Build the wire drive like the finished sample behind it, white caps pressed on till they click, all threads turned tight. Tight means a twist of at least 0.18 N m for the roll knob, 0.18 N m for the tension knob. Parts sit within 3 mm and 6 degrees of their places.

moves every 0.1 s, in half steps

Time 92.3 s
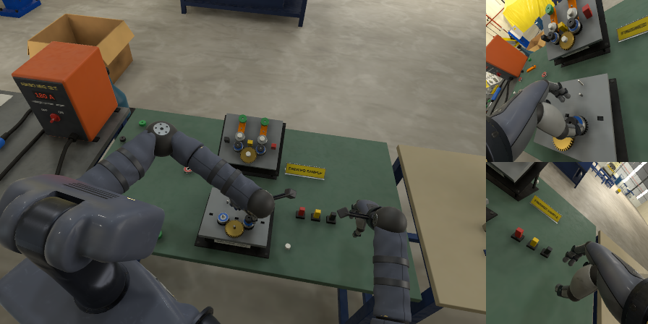C547 R595700372500600500521500598048t515515624i524578626m506578625r490540565l479539559e577673273 L511707386500600500536500407063t522494625i524416625m506416625r490460566l479461560e452638397

L460500503t491502499
L468500522t490497499
L481500537t493493500
L505500542t497492500e492492505
L529500534t501493500e512490493
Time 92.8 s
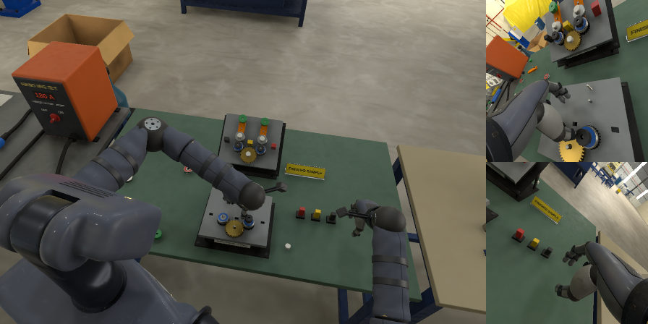C547 R595699372500600500521500598048t515515624i524578626m506578625r490540565l479539559e577673273 L507707393500600500536500407060t508491623i524416625m506416625r490460566l479461560e446637400

L541500507t503495500e527498484
L541502481t505498501
L524500464t506503501
L503502456t505508501
L483502461t501511501
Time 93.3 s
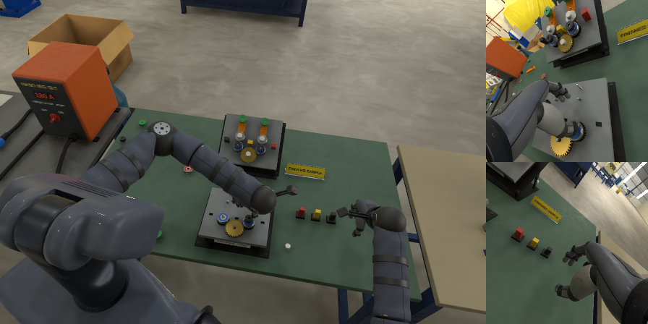C547 R595700372500600500521500598048t515515624i524578626m506578625r490540565l479539559e577673273 L513707389500600500536500407051t520482624i524416625m506416625r490460566l479461560e452638397

L468502472t496512500
L461502491t491510500
L459502511t490505500
L472500530t490498500
L491500543t493493500
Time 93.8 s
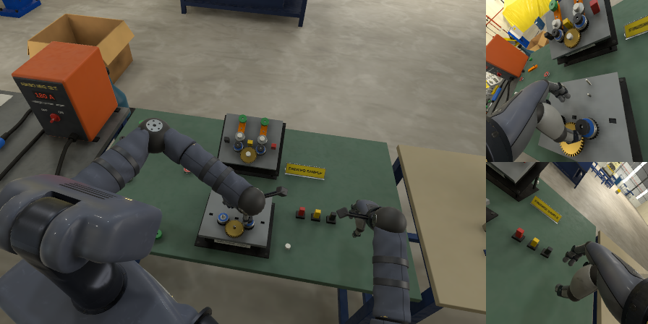C547 R595699372500600500521500598048t515515624i524578626m506578625r490540565l479539559e577673273 L506707389500600500536500407070t511501624i524416625m506416625r490460566l479461560e447638400

L515500539t497490500
L536500524t502490500e519494489
L542500497t507492501
L536500473t509498501
L517502459t510504501
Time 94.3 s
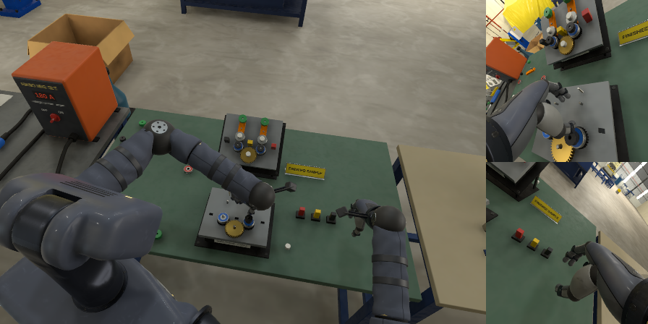C547 R595700372500600500521500598048t515515624i524578626m506578625r490540565l479539559e577673273 L513706391500600500536500407048t514479624i524416625m506416625r490460566l479461560e451637397

L495504456t507510501
L475504466t501513501
L463502481t495513500
L460502501t493511500
L463502519t491503500
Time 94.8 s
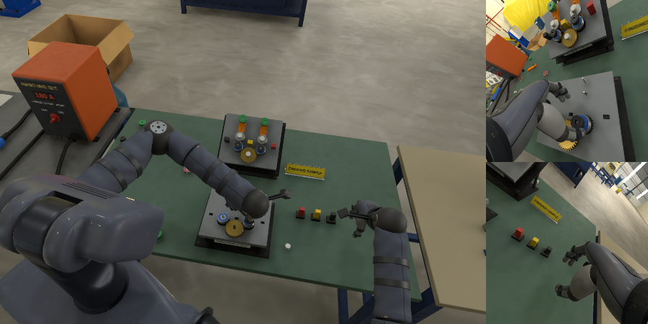C547 R595700372500600500521500598048t515515624i524578626m506578625r490540565l479539559e577673273 L508707386500600500536500407070t522501624i524416625m506416625r490460566l479461560e449638398

L480500535t490496500
L499500548t490491500
L525502538t497488500e508494495
L543502515t504489501e527498484
L543500485t509493501e536500477
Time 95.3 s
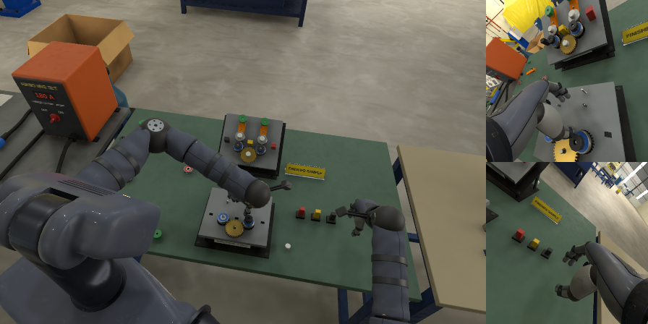C547 R594699372500600500521500598048t515515624i524578626m506578625r490540565l479539559e577673273 L510707394500600500536500407057t506487623i524416625m506416625r490460566l479461560e448637399

L529502462t509500501
L508502449t508506501
L490502445t503511501
L483502461t498512500
L487500483t495509500
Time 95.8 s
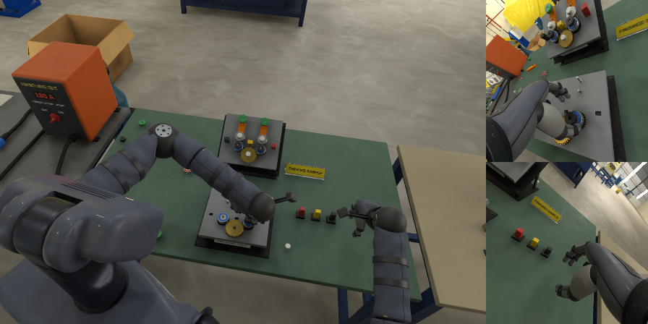C547 R595700372500600500521500598048t515515624i524578626m506578625r490540565l479539559e577673273 L512707384500600500536500407060t518491624i524416625m506416625r490460566l479461560e453639396

Lt497503500
Lt498500500
Lt499498500
L486500507
L469500516
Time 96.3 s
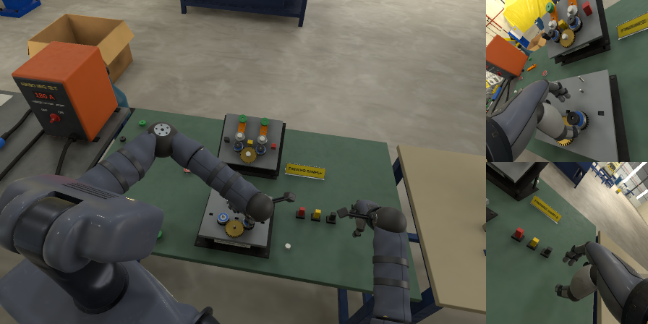C547 R595700372500600500521500598048t515515624i524578626m506578625r490540565l479539559e577673273 L510707385500600500536500407061t515492624i524416625m506416625r490460566l479461560e452639397

L466500527
L474500534
L493500541t500494500
L511500543t502493500
L532498528t505492500e515492491
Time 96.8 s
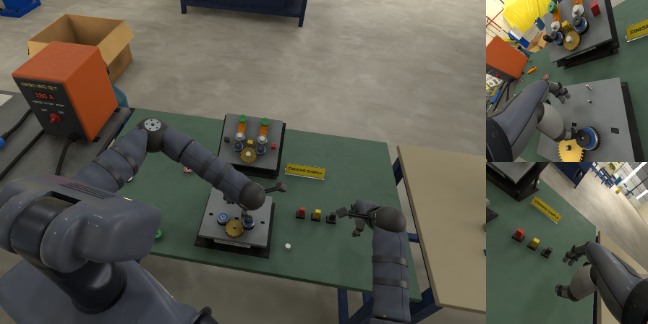C547 R595699372500600500521500598048t515515624i524578626m506578625r490540565l479539559e577673273 L507707394500600500536500407059t512490624i524416625m506416625r490460566l479461560e446638400

L544500505
L537500479t503500501
L519500463t501502501
L497500462t499505500
L482500467t497507500
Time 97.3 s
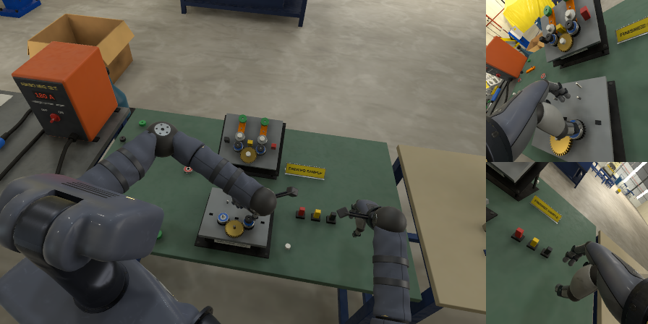C547 R595700372500600500521500598048t515515624i524578626m506578625r490540565l479539559e577673273 L513707388500600500536500407056t522487625i524416625m506416625r490460566l479461560e452638396

L470500480t494507500
L461500493t490506500
L463500511t489501499
L470500528t490496499
L491500541t494493500
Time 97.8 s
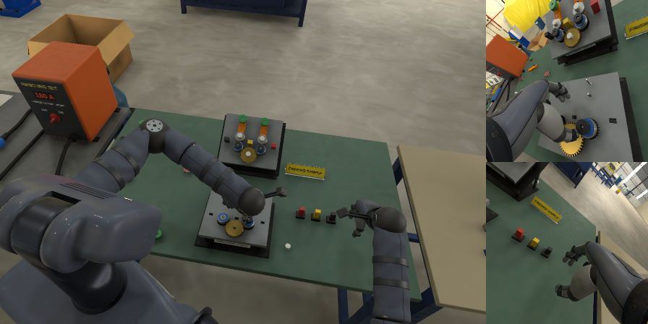C547 R595699372500600500521500598048t515515624i524578626m506578625r490540565l479539559e577673273 L506707389500600500536500407064t510495624i524416625m506416625r490460566l479461560e447638400

L511502541t499494500
L530500524t502495500
L542500501t504497500e531498482
L534500477t505500501e533496480
L519500463t506505501
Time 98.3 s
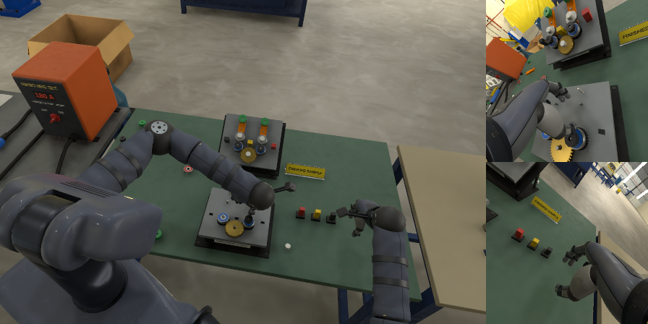C547 R595700372500600500521500598048t515515624i524578626m506578625r490540565l479539559e577673273 L513707392500600500536500407051t514481624i524416625m506416625r490460566l479461560e450638398

L499502458t504509501
L483502461t500512500
L470502474t495513500
L461502489t491512500
L460502507t487509500
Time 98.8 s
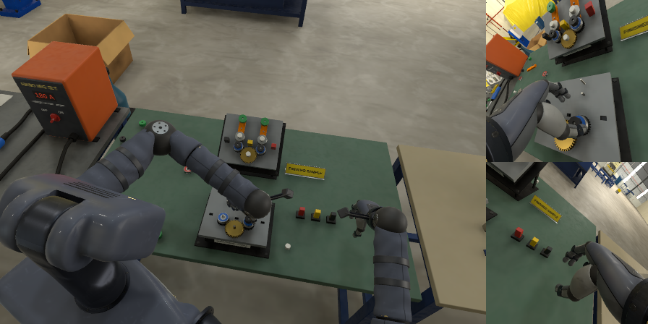C547 R595700372500600500521500598048t515515624i524578626m506578625r490540565l479539559e577673273 L509707387501600500537500407066t529497624i524416625m506416625r490460566l479461560e450638398

L466500523t484503500
L479500538t481496500
R494496502 L491500549t479489500
L511500539t478482501
R492498507 L526502524t479476500e523498486
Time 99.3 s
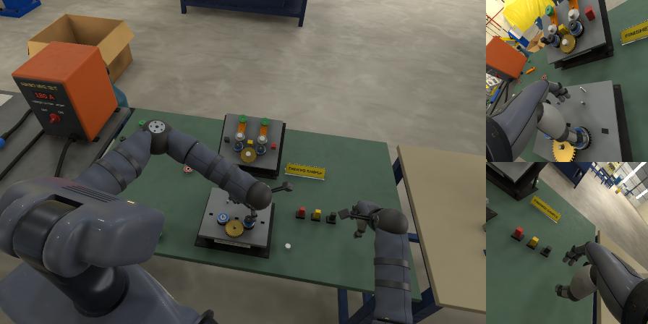C547 R595700371500600501521499598048t515515624i524578626m506578625r490540565l479539559e577673273 L512707393500600500537500407073t520504624i524416625m506416625r490460566l479461560e448638399

L524504494t482475499e529498482
L515502463t487480497
R502498494 L503498436
L490498422t492499499
L485498435t489512501
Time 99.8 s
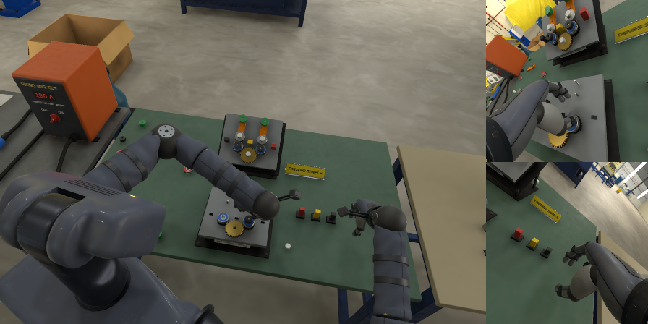C547 R596700373500600500521500598048t515515624i524578626m506578625r490540565l479539559e577673273 L515707384501600501537500407035t520466620i524416625m506416625r490460566l479461560e454639395

R496496494 L483502459t484522503
R494494494 Lt482528503
Lt480533502
R496496496 L487504481t478536500
Lt498512499
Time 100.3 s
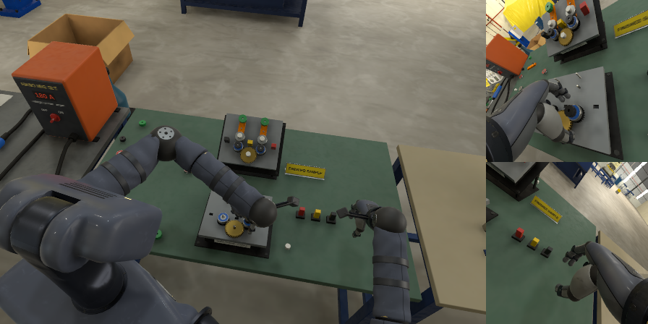C547 R595699372500600500521500598048t515515624i524578626m506578625r490540565l479539559e577673273 L513707380500600500536500407068t501499622i524416625m506416625r490460566l479461560e455640394

L500496502t510497502
R500502504 L502488504t512492502e502478498
L500478500t508493501e502470498
L498472498e498474500
L498478498
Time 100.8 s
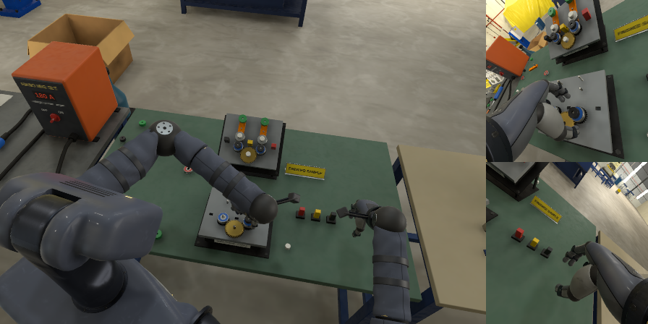C547 R595700372500600500521500598048t515515624i524578626m506578625r490540565l479539559e577673273 L513703380500600500536500407060t514491624i524416625m506416625r490460566l479461560e455635394

L500488500
L500500502
L500514502
L500524500
L500526498
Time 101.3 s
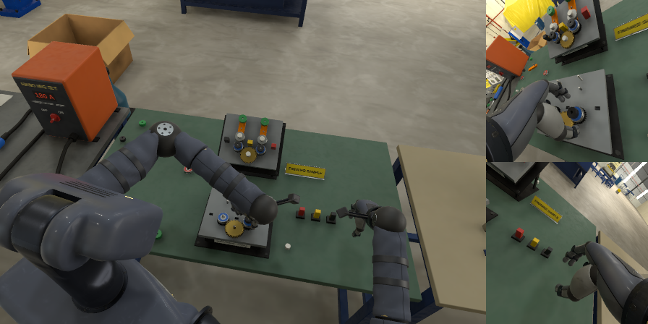C547 R595700372500600500521500598048t515515624i524578626m506578625r490540565l479539559e577673273 L513705380500600500536500407060t515491624i524416625m506416625r490460566l479461560e455636394

L500522498
hold
hold
hold
L498500500t500494500i500506500m500506500
Lt500498500i500501500m500501500
